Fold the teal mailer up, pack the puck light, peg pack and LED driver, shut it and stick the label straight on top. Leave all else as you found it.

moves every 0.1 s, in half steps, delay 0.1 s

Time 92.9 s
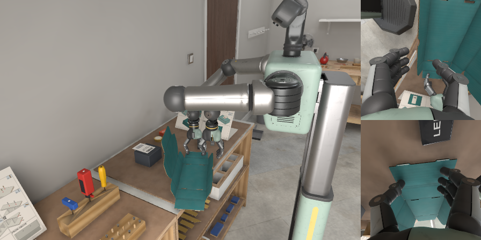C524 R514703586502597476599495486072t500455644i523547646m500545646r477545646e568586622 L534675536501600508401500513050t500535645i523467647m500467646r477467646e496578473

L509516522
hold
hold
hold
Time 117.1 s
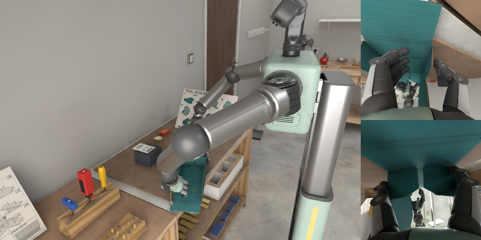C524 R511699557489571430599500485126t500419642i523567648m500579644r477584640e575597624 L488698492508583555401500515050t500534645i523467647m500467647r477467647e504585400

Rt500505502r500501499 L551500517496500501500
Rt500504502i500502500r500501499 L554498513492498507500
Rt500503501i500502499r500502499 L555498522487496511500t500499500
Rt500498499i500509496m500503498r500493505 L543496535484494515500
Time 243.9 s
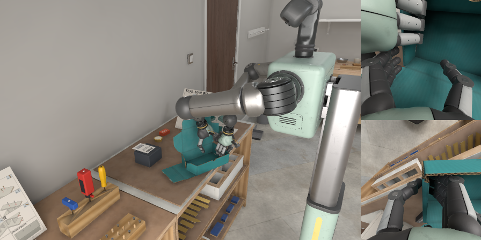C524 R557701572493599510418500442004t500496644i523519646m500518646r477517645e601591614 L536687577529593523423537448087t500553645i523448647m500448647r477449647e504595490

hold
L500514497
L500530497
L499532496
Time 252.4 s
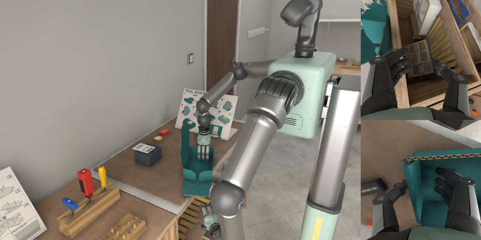C524 R527701578501599512483512402055t500465644i523539647m500538646r477538647e578585598 L523726481484534593506594466050t500535645i523467646m500467647r477467646e530627395

R498516497i500498500m500498500r500498500
R501518502i500497500m500497500r500497500
hold
R503516505i500499501m500498501r500499501
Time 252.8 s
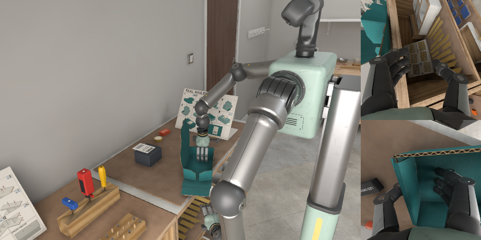C524 R526702576502599512483513402052t500465645i523536646m500536646r477535646e576586595 L523726480484534593506594466050t500535645i523467646m500467647r477467646e529627395

R505516507503502498500i500499501
hold
Ri500500501
Rr500501501
hold
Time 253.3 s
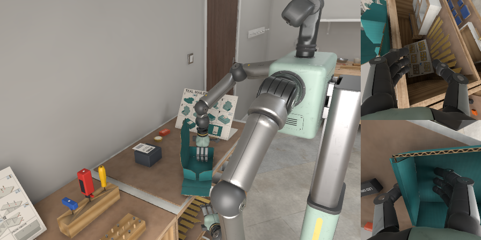C524 R526702576502599511483512402051t500465645i523535646m500534646r477534646e576587595 L523726481484534593506594466050t500535645i523467646m500467647r477467646e529627395

Rm500500502 L500498503
Ri500501502r500502502 L501498504
hold
hold
R505516507i500501501m500501501
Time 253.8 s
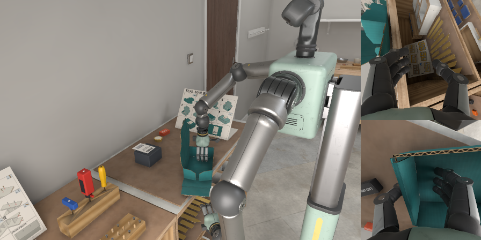C524 R526702576502599511483511402051t500465645i523535647m500535647r477534647e576586595 L523726481484534593506594466050t500535645i523467646m500467647r477467646e529627395

Rr500502501
L502498516
Rr500503501 L503498535500498500500e492508516
Ri500502501 L504490541
Ri500502501 L503480535
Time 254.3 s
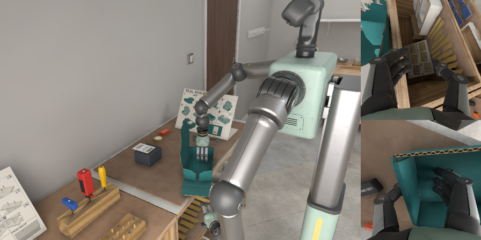C524 R526702576502599511483512402051t500465645i523535647m500535647r477534647e576587595 L523725484484534593506594466050t500535645i523467646m500467647r477467646e529628396

Ri500502500 L502464523
L499448513498500501500
L497440507496504501500
Ri500502500m500501500r500503500 L496436508494506499500
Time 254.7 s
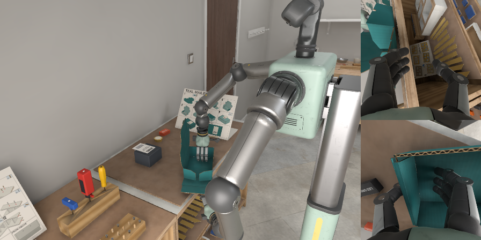C524 R526702576502599511483512402052t500465645i523536647m500535647r477534647e576586595 L523718490483535592506594466050t500535645i523467646m500467647r477467646e525624395

L493436515490506500500
L492436520484506502500
L491438526481506501500m500499500
Rr500504501 L490438531481508501500i500498500
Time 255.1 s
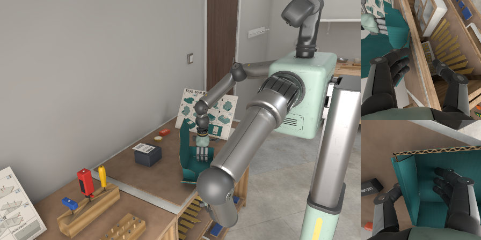C524 R525702576502599512483512402052t500465645i523536646m500535646r477534646e576587595 L522705492487542590505591458049t500535645i523469646m500468647r477467646e519611389

L489442537482510503500m500498500
L490446541485512503500i500495501m500498500
L492452547487512502500i500493502m500499500e476472512
L495458552490512502500i500492502
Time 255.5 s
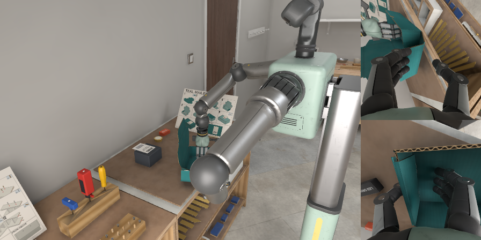C524 R525702577502599512482512402052t500465645i523536646m500535646r477534646e576587595 L520693499492554584499584446050t500535645i523472645m500467647r477467646e515600386

Ri500501501r500504502 L497466558494512502500i500492501
Rm500500502 L501474560496510501500
L504482558497508502500i500500499
Rr500505502 L504490558498506504500t500499500i500502500
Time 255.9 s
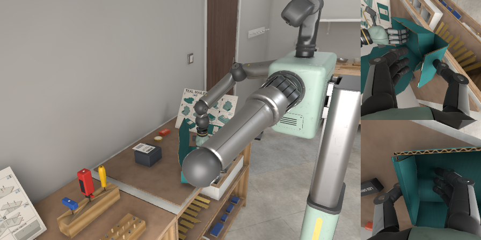C524 R525702577502599512482512402052t500465645i523536646m500535646r477534646e576586595 L519686510498558581494581442051t500536645i523464647m500467647r477467646e510599391

Ri500501501m500501501 L505500553497504502500t500497500i500503500
L505510545494502502500
Rr500506501 L508518539485500503500t500497500
L508522536472500505500
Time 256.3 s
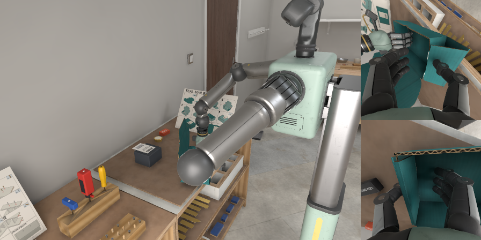C524 R525702577502599512482512402051t500465645i523536647m500535647r477534647e576586595 L520685521499561579490579439050t500534645i523466647m500467647r477467646e506603399

L507526534459500507500
L504524527450500509500t500501501e454506608
Rr500506501 L500514514461500508500
Rr500507501
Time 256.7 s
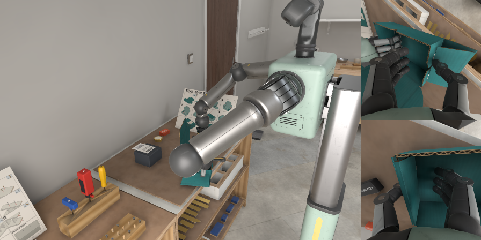C524 R525702577502599512482512402052t500465645i523536647m500535647r477534647e576586595 L522691527496581559486558420049t500533645i523467647m500467647r477467646e499606416

L500502500t500502500
hold
hold
Lt500502500
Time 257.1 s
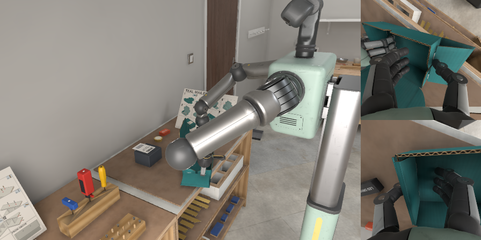C524 R525702577502599512482512402052t500465645i523536647m500535647r477534647e576586595 L521691527495585553486552416050t500534645i523467647m500467647r477467646e497606421

hold
L501502502
hold
L501502502
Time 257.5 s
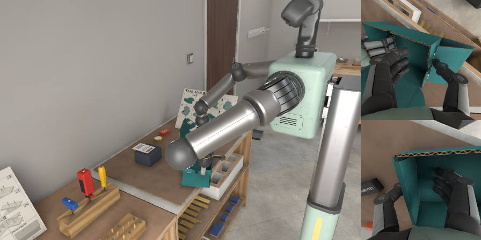C524 R525702577502599512482512402052t500465645i523536647m500535647r477534647e576586595 L521691527495585553486552416050t500534645i523467647m500467647r477467646e497606421

hold
Rr500507500
L503500505499504498500
R507518503 L509496516500516493500t500502500
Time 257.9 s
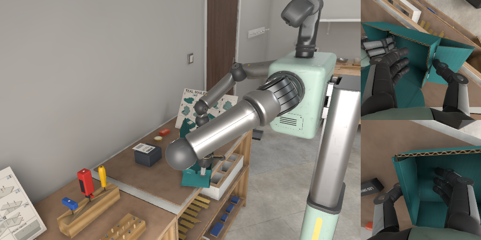C524 R525702577502599512482512402052t500465645i523536647m500535647r477535647e576586595 L521691527495585553486552416050t500534645i523467647m500467647r477467646e497606421

Ri500500501 L514492527502530489500
R508520504r500505501 L516494530502536489500
L518498529500536490500t500499500
L521498527499534491500
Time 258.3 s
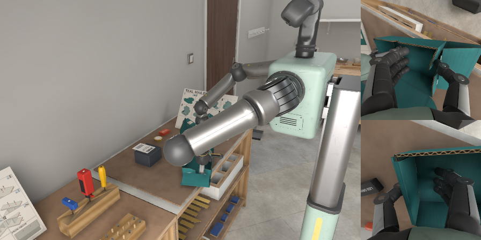C524 R525702577502599511482512402051t500465645i523536647m500535647r477536646e576587595 L524690532513584552471554421052t500537645i523467647m500467647r477467646e496605425

L523498525498530494500
Rr500504502 L523500523499526496500t500498500
L524500517498522497500
L522500511499518498500t500497500e494494533
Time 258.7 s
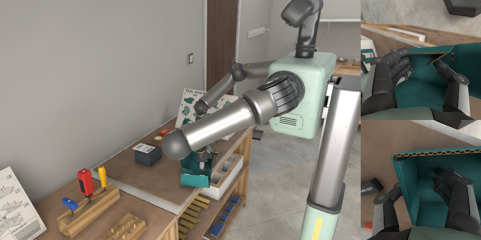C524 R525702577502599511482511402051t500465645i523536647m500535647r477536646e576587595 L529690537528584547457555428052t500536645i523467647m500467647r477467646e494605433

R506520505i500501500r500504501 L519498509500514500500
Rm500502500 L516498508t500497500
L513500505
Rr500503502
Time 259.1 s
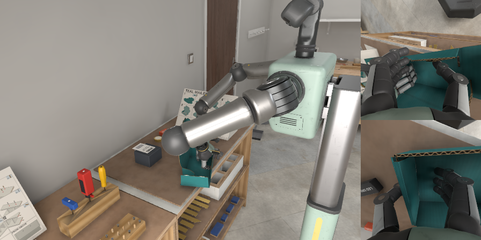C524 R525702577502599511482511402051t500465645i523536646m500534646r477536646e576587595 L533690539532584544451554432051t500535645i523467647m500467647r477467646e493604439

Ri500501501m500502501r500503502
hold
hold
Ri500502501m500503501 L492498499499494498500
Rr500503502 L479494495499486498500t500497499
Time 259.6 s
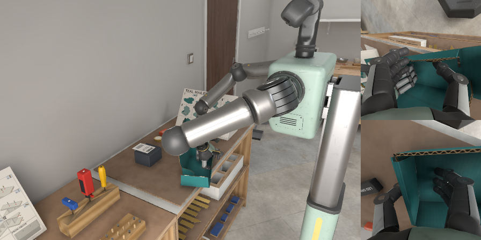C524 R525702576502599511483511402051t500465645i523535646m500534646r477535646e576587595 L533690539531584544451554432051t500535645i523467647m500467647r477467646e493604439

L474490487501478502500
L473482480501472502500
Rm500503501r500502502 L476466470503470500500
L478454462506468501500
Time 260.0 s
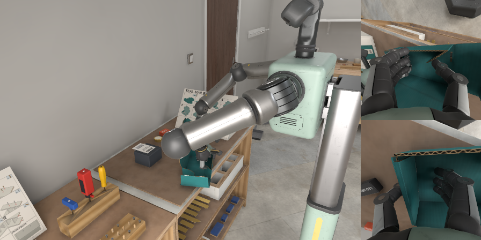C524 R525702577501599511483511402051t500465645i523536646m500535646r477536646e576587595 L527687535523584549464555424048t500533644i523467647m500467647r477467646e494603432

L481450445510468500500t500502501
Ri500502502 L486452432513470498500
L490466416518472497500
Rm500504502 L491484411521476495500t500501500
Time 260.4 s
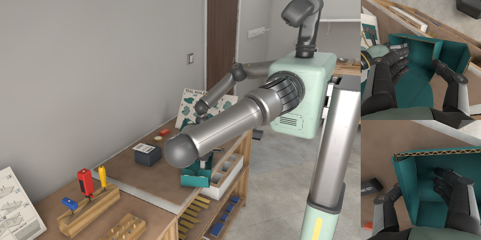C524 R525702577501599511483511402051t500465645i523536646m500534646r477535646e576587595 L523676522511579560482561423050t500534645i523467647m500467647r477467646e497598412

Rm500504501r500501502 L497504409524480493500
L501522418528482495500
L507546427532482497500
Ri500503501 L511566436535484497500
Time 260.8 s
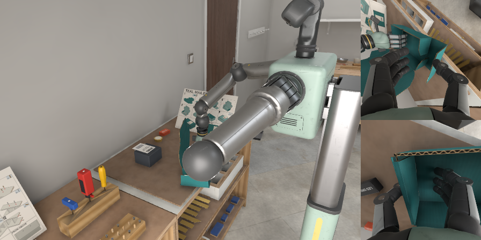C524 R525702576502599511483511402051t500465645i523535647m500534647r477535647e576587595 L522678503503566575496575434050t500535645i523467647m500467647r477467646e511590386

Rm500505501 L513580449533486499500
L514590461532486500500e512572521
L513594481530488501500e512594538
Ri500503500m500505500 L513596494527490503500e519606545
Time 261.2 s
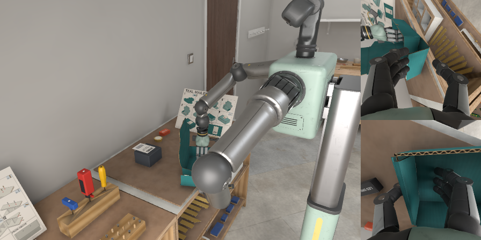C524 R525702577502599511483511402051t500465645i523535647m500535647r477535647e576586595 L525698492494544590503590457050t500535645i523467647m500467647r477467646e517604387

L510590503517494503500
L507582510508498501500
L504578512
Ri500504501 L502570510503498500500
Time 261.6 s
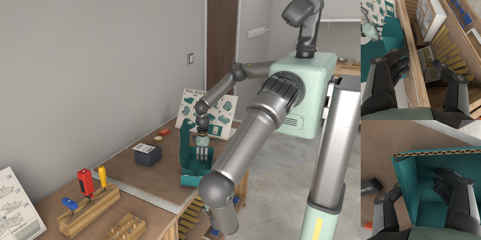C524 R525702577501599511483511402052t500465645i523536647m500535647r477535647e576587595 L526715493492535593503594465050t500535645i523467647m500467647r477467646e521619394

L502542506
Rr500500502 L502516503
Rr500500501
hold
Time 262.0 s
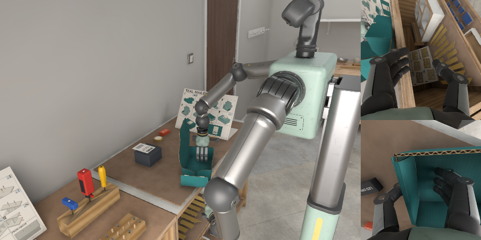C524 R525702577501599511483511402052t500465645i523536647m500536646r477535647e576587595 L526723494491534594503594466050t500535645i523467647m500467647r477467646e525627399

Rm500503501
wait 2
L498498501
hold
Rr500499501
Rm500502501
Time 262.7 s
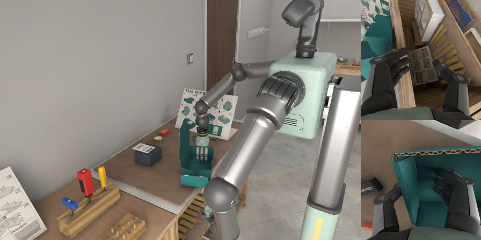C524 R525702577502599511483511402052t500465645i523536647m500536646r477535647e576587595 L526722494491534594503594466050t500535645i523467647m500467647r477467646e525627399

hold
L500476497497500500500
L499436491
Ri500505501 L496408491493502500500e462416456
L495400496486504500500
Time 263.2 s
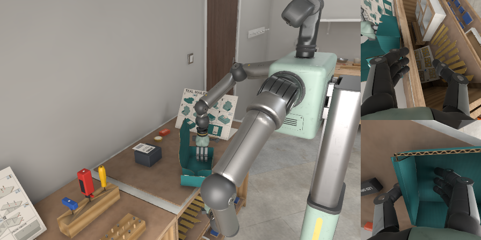C524 R525702576502599511483511402052t500465645i523535647m500536646r477535646e576587595 L526713492491536593503593464050t500535645i523467647m500467647r477467646e522621395

L492398506481506501500
Rm500502501 L489398515474508501500
Rr500499501 L484404533468510503500
L479420554461512508500
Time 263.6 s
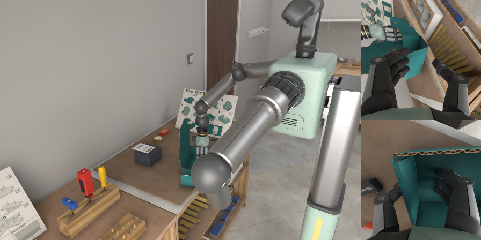C524 R525702576502599511483511402052t500465645i523535647m500536646r477535646e576587595 L523692494494552585501585448050t500535645i523467647m500467647r477467646e516600385

L476438566458512510500
L472450571458510513500
Rr500498501 L470458575456510514500
Ri500506501 L471474574455508517500e420516630
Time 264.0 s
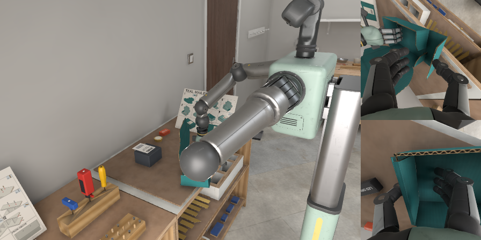C524 R525702576502599511483511402052t500465645i523535647m500536646r477535646e576587595 L518679508495575566489566425050t500535645i523467647m500467647r477467646e509593389

L470490575456506521500e418516665
Rm500501502 L474510567458504524500
L478524559463502524500
L486534546469502519500
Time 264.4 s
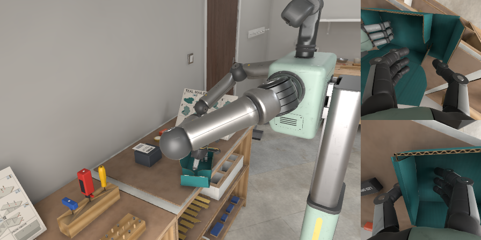C524 R525702576502599511483511402052t500465645i523535647m500535647r477535647e576587595 L511678522484590542478538410050t500535645i523467647m500467647r477467646e494596420

Rm500501501 L495542531478502513500
Rr500498501 L497546517486504508500
L500546510493504505500
L503536518498506504500
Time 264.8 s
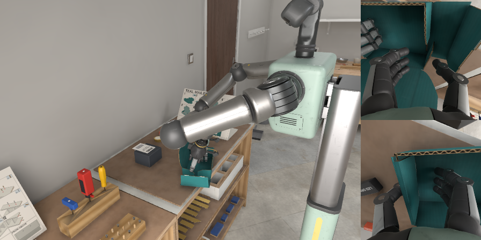C524 R525702577502599511483511402052t500465645i523536647m500535647r477535647e576586595 L509687527477593529473522406050t500535645i523467647m500467647r477467646e492600442

L507524527501510504500
L508514536504512502500
L507506541507516503500e500498514
L503500542507518503500e499494513
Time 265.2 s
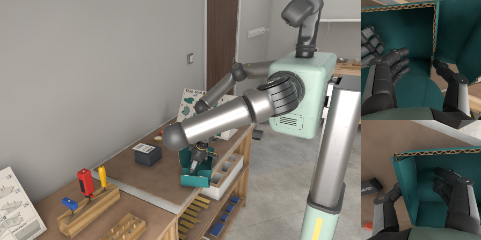C524 R525702576502599511483511402052t500465645i523536647m500535647r477535647e576586595 L511692534477592532465523409051t500535645i523467647m500467647r477467646e493604446

Ri500507501 L498500538507516503500
L494500533508512501500
L494500529511508505500
L490498524515502507500
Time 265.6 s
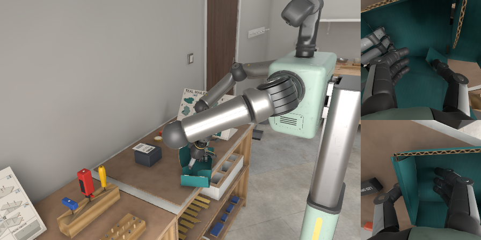C524 R525702576502599511483511402052t500465645i523536647m500535647r477535647e576586595 L510692542479589540455527415051t500535645i523467647m500467647r477467646e493603448

L490498517517498507500
Ri500507500 L489498512
Rm500500501 L491500509504498502500t500499500
L495500506
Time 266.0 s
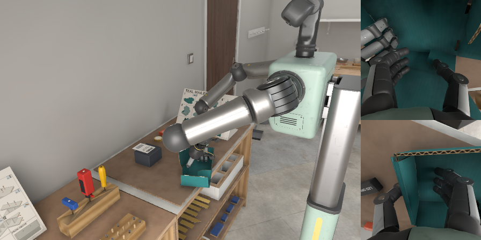C524 R525702576502599511483511402052t500465645i523536646m500535647r477535647e576586595 L507692545475585547454532417051t500535645i523467647m500467647r477467646e494605445

Rr500498501 L500500503
hold
Ri500504501
hold
Ri500503501 L497500502
Rm500501501
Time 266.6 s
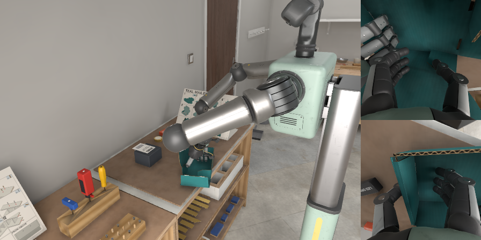C524 R525702576501599511483511402052t500465645i523538646m500535647r477534647e576586595 L507692545474584547455533417050t500535645i523467647m500467647r477467646e494605445

hold
Ri500502501 L503500498499502498500
L510498493495502496500
L515494487492502496500
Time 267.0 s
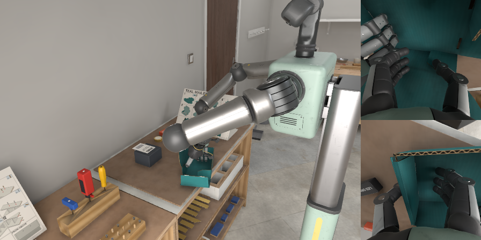C524 R525702576502599511483511402051t500465645i523538646m500535647r477534647e576586595 L506692545475585547454533417050t500534645i523467647m500467647r477467646e494605444

Ri500501502 L519490482490500492500
L518484477492496489500t500501500
L518472470494490485500
L514460461501486480500
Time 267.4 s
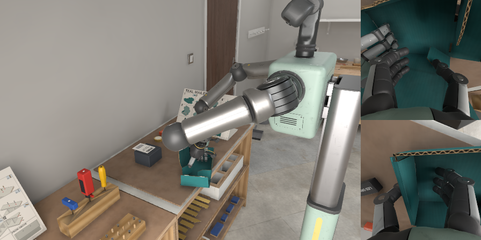C524 R525702576502599511483511402051t500465645i523537647m500535647r477534647e576586595 L510690541480588542456531415050t500534645i523467647m500467647r477467646e493603444

Ri500500501r500499500 L514448451512484472500e495472420
Rm500502500 L516444440520482466500
L520456427525486470500
Rr500500501 L523472415530488474500
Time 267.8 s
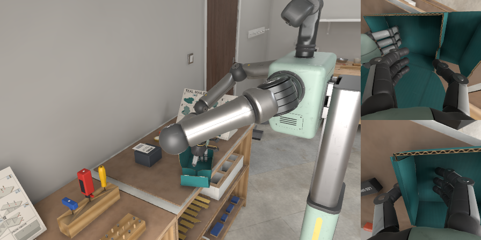C524 R525702576502599511483511402051t500465645i523537647m500534647r477534646e576587595 L514678528494587549477547415051t500535645i523467647m500467647r477467646e494597419

Ri500500501r500500501 L526482408531490478500
L524492412533490481500
Ri500499501m500503501 L524514419534490486500
L522536423536488489500
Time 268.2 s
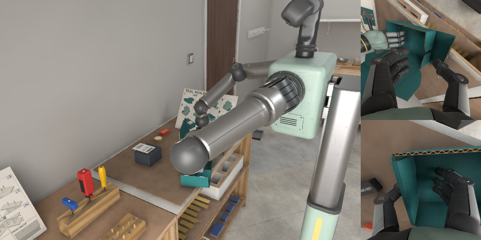C524 R525702576502599511483511402051t500465645i523537646m500534646r477534646e576587595 L519675511502576565490565425051t500535645i523467647m500467647r477467646e505592394

Rr500501501 L519556433536488492500
L516574440535488497500
L517584454532488500500
Ri500498501m500503501 L515590470530488501500e508578526
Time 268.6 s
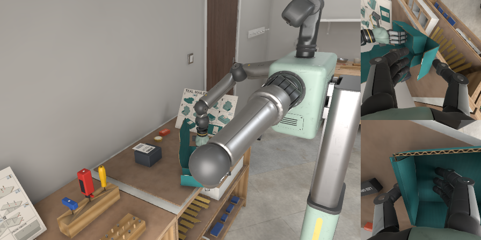C524 R525702576502599511482511402051t500465645i523537646m500535647r477534646e576587595 L523685496499556583500583444051t500535645i523467647m500467647r477467646e515592383

L514594485526490502500
Rr500501501 L510592498521492502500
Rm500504501 L509586506513494501500
Ri500497501 L507578510506498501500
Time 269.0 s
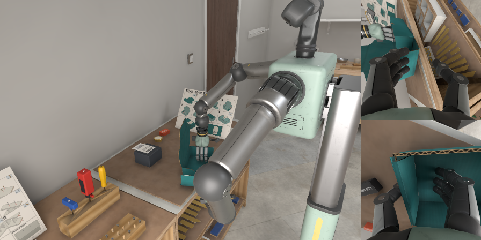C524 R525702576502599511483511402051t500465645i523537646m500535647r477534646e576587595 L525705492493538592503592462051t500535645i523467647m500467647r477467646e518611390

L504576512503498500500
L501564509503498500500
Rr500502501 L502534506
Ri500496501
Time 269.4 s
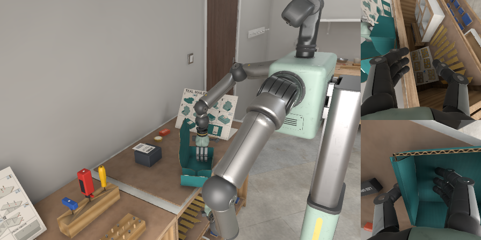C524 R525702576502599511483511402051t500465645i523537646m500535647r477534646e576587595 L526721494492534594503594466051t500535645i523467647m500467647r477467646e524626398

hold
L500500500
L502502506
Ri500495501 L504506524
